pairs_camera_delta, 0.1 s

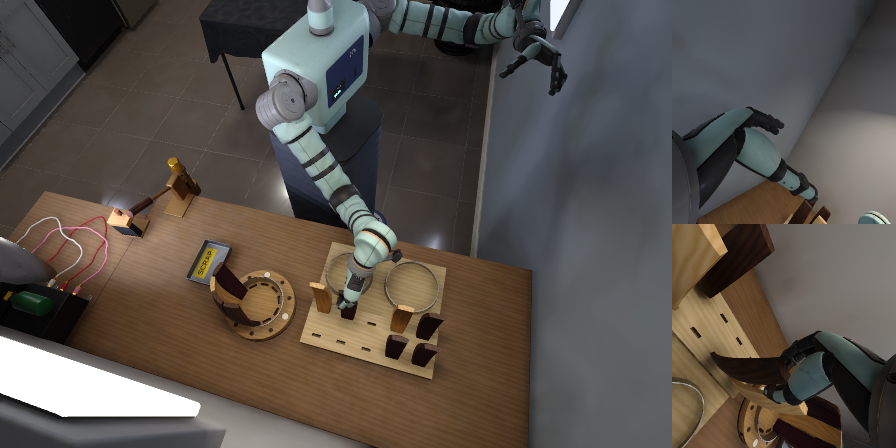R 24 171 898, -27 23 94, -26 92 -30, 31, tips 13 18 104, 18 61 105, 4 61 105. L 389 -291 717, -58 80 -16, -76 -45 47, 81, tips 13 10 103, 18 -89 104, 3 -89 105. Base. Camera 1115, -5 -48 -88

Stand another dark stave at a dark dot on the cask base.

R: position x=+2 y=+16 z=+28 rotation rx=+1.0 ry=+0.1 rz=-0.1 grip=-7 thumb thumb_x=+0 thumb_y=+3 thumb_z=+0 index index_x=+0 index_y=-3 index_z=+0 middle middle_x=+0 middle_y=-4 middle_z=+0 | L: position x=+0 y=+0 z=+0 | base forward=+0 left=+0 turn_left=+0.0
